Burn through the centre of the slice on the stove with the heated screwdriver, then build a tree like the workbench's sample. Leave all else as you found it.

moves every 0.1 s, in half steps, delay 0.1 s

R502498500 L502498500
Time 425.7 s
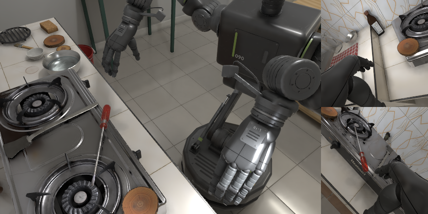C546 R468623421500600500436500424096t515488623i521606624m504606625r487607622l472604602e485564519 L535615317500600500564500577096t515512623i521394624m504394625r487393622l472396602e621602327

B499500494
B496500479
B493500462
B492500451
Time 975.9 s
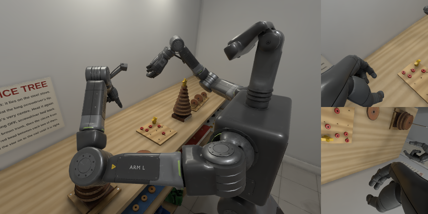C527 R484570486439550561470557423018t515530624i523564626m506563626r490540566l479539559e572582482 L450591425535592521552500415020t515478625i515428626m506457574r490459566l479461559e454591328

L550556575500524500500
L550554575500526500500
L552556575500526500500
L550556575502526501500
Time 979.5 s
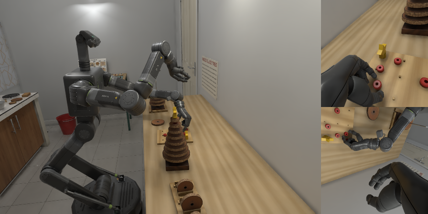C521 R532561524586550496471556577018t515530624i523564626m506563626r490540566l479539559e464573468 L524648543471591471430500571017t515476625i515430626m506457574r490459566l479461559e456603617

L498500501t500495500i500506500e503500496
Lt500495500i500505500e501500497
Lt500497499i500503499
Lt500493498i501507498m500500499r500500498l500500499
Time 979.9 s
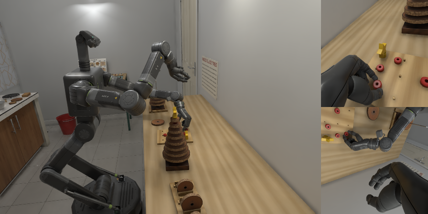C521 R532562524586550496471556577018t515530624i523564626m506563626r490540566l479539559e464573468 L524648543471591471430500571009t516471625i516437626m506457574r490459566l479461559e456603617

Lm500500497r500500497l500500497
Lt500495499i500504499
Lm500500497r500500497l500500498
Lm500500497r500500497l500499498
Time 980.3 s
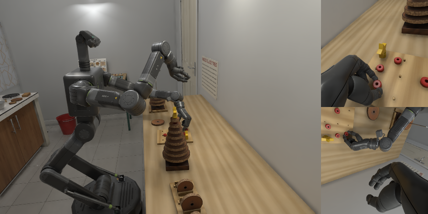C521 R532562524586550496471556577018t515530624i523564626m506563626r490540566l479539559e464573468 L524648543471591471430501571007t515470624i516438625m506457571r490459564l478460556e456603617

hold
hold
L497490504
L497480504i501505499m500500499r500499499
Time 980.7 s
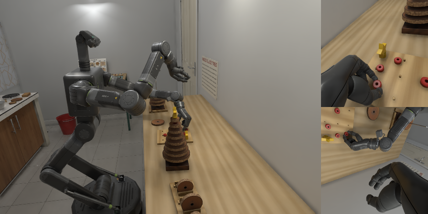C521 R532562524586550496471556577018t515530624i523564626m506563626r490540566l479539559e464573468 L524648543471591471430500571007t515470624i515438625m506456569r490459561l478459555e456603617

L497466502
L498452501
L498432501t500495499m500500499
L497414502
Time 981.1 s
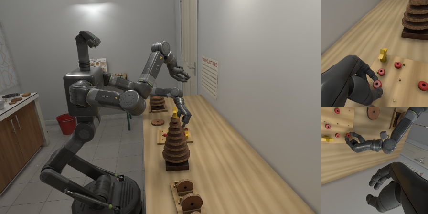C521 R532562524586550496471556577018t515530624i523564626m506563626r490540566l479539559e464573468 L524639543471591471430501571007t515470624i516438625m506456568r490459560l478459555e458600620

L497400504
L496394509500498500500
L495400524500496500500
L494408542500492500500
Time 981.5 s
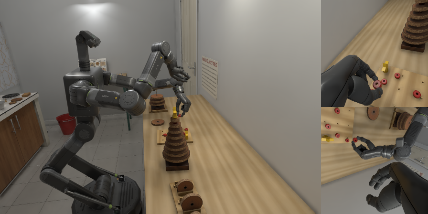C521 R532562524586550496471556577018t515530624i523564626m506563626r490540566l479539559e464573468 L524620544472591471429501570007t515470624i516438625m506456567r490459560l478459555e460593622

L492422564500486500500t501494499l501500499e499470560
L490430581500482500500r500500499e492474576
L490436593501480502500i501506498m500500499
L488438594499480503500t501493498i501507498m500499498r499499498l500500499
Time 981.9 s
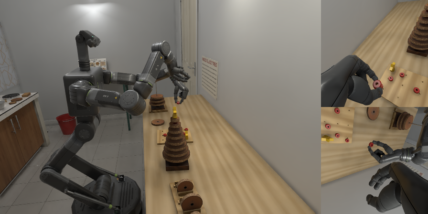C521 R532562524586550496471556577018t515530624i523564626m506563626r490540566l479539559e464573468 L523604558475592468422501562007t516470624i516438625m506456567r490459560l479459554e459587635

L488436594498480501500
L488440594500480500500l500499499
L489440595500480500500m500500499
L489438595500480500500
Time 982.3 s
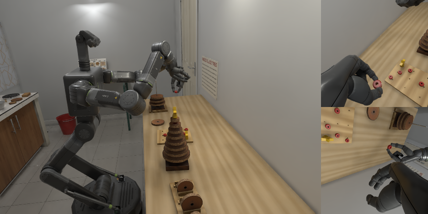C521 R532562524586550496471556577018t515530624i523564626m506563626r490540566l479539559e464573468 L521590581481591464412501548007t516470624i516438625m506455565r490458558l478459553e454582653

L490438593500480500500
L489438591501480502500
L490438593501480502500e473466547
L490438593500480500500e472464545
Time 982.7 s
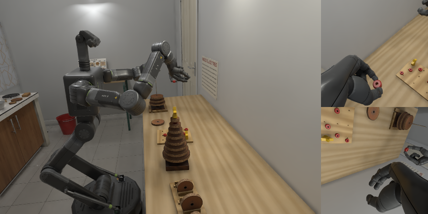C521 R532562525586550496471556577018t515530624i523564626m506563626r490540566l479539559e464573468 L519579598486591462407500536007t516470624i516438625m506455565r490458558l478458553e450578661

L489440591500480500500
L488442586500482500500
L489450575500484500500
L493460557500488500500
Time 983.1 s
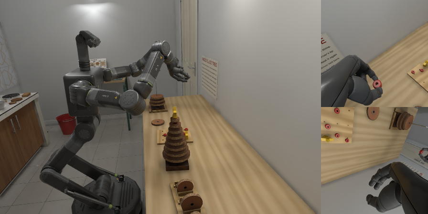C521 R532561525586550496471557577018t515530624i523564626m506563626r490540566l479539559e464573468 L518567617491591460402501522007t516470624i516438625m506455565r490458558l478458553e444572670

L496476530500492500500
L498490508
hold
L497500499
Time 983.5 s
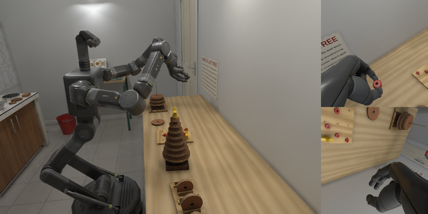C521 R532562525586550496471557577018t515530624i523564626m506563626r490540566l479539559e464573468 L517563622493591459402500517007t516470624i516438625m506455565r490458558l478458553e442569673

hold
L497498499 B497506500
B492516500
B486529500
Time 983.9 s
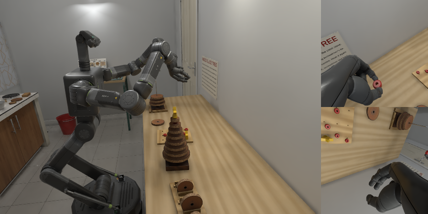C521 R531562526586550496471556578018t515530624i523564626m506563626r490540566l479539559e462573471 L516563623493591460402500517007t516470624i516438625m506455565r490458558l478458553e440569675

B480539500
B476548500
B473553500
B472557499
